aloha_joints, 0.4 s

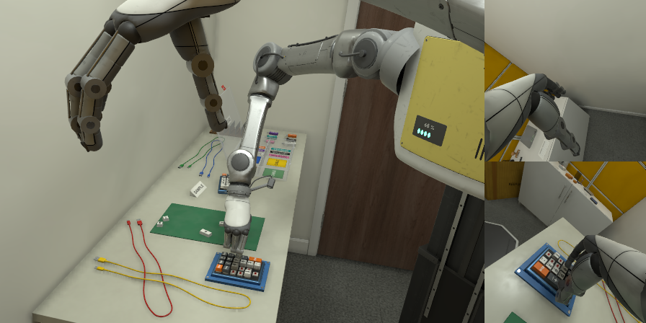R joints 4 81 -68 106 -46 7 85, 322 -370 55, -1 -2 -100, 54 84 -2, 18, tips 16 26 123, 17 73 124, 7 47 80, -11 44 71. L joints 90 42 -59 106 64 -97 78, 673 36 577, 0 0 -100, -100 0 0, 104, tips 9 10 133, 25 -112 135, 6 -113 135, -11 -113 131. Torso joints 881. Base. Camera 784 388 697, -47 -79 -39, -87 48 7
[1.570, 0.730, -1.024, 1.859, 1.120, -1.698, 1.368, 1.00, 0.009, 0.010, 0.133, 0.025, -0.112, 0.135, 0.006, -0.113, 0.135, -0.011, -0.113, 0.131, 0.076, 1.420, -1.178, 1.846, -0.802, 0.122, 1.476, 0.17, 0.016, 0.026, 0.123, 0.017, 0.073, 0.124, 0.007, 0.047, 0.080, -0.011, 0.044, 0.071, 0.881, 0.000, 0.000, 0.000]

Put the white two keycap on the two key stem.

[1.567, 0.730, -1.026, 1.858, 1.117, -1.694, 1.367, 1.00, 0.009, 0.010, 0.133, 0.025, -0.112, 0.135, 0.006, -0.113, 0.135, -0.011, -0.113, 0.131, 0.021, 1.407, -0.993, 1.599, -0.839, 0.690, 1.042, 0.15, 0.016, 0.028, 0.123, 0.017, 0.073, 0.124, 0.006, 0.048, 0.080, -0.011, 0.044, 0.071, 0.882, 0.000, 0.000, 0.001]
